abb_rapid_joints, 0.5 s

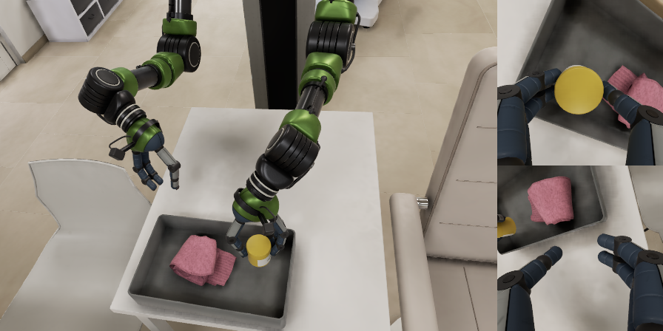R joints 9 25 91 54 -87 106, 685 -186 151, 33 22 -92, -25 -92 -31, 43, tips 0 -31 146, 12 29 147, -12 29 147. L joints -11 43 53 36 -60 108, 793 38 83, 31 0 -95, 35 -93 12, 43, tips 0 29 145, 12 -30 146, -12 -32 147. Torso joints 603. Base. Camera 1142 146 765, -63 -18 -75, -15 98 -11
T_ROB_R: MoveAbsJ [8.7,24.8,91.1,54.4,-87.4,105.6], vmax, fine, tool0;
T_ROB_R: g_MoveTo 42.6;
T_ROB_R: Set_thumb [0.0,-30.6,145.8];
T_ROB_R: Set_index [11.5,29.0,146.8];
T_ROB_R: Set_middle [-11.5,29.3,146.8];
T_ROB_L: MoveAbsJ [-10.7,42.7,52.6,35.7,-59.7,107.6], vmax, fine, tool0;
T_ROB_L: g_MoveTo 43.0;
T_ROB_L: Set_thumb [0.0,29.3,144.7];
T_ROB_L: Set_index [11.5,-30.0,146.1];
T_ROB_L: Set_middle [-11.5,-31.6,146.7];
Set_torso [603.4];
Set_base [0.0,0.0,0.0];

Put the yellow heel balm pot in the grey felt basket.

T_ROB_R: g_MoveTo 42.5;
T_ROB_R: Set_thumb [0.0,-30.9,145.6];
T_ROB_R: Set_index [11.5,28.9,146.9];
T_ROB_R: Set_middle [-11.5,29.2,147.0];
T_ROB_L: MoveAbsJ [-10.6,43.5,44.7,38.6,-54.1,102.4], vmax, fine, tool0;
T_ROB_L: g_MoveTo 28.0;
T_ROB_L: Set_thumb [0.0,18.3,142.7];
T_ROB_L: Set_index [11.5,-19.0,144.1];
T_ROB_L: Set_middle [-11.5,-20.0,143.7];
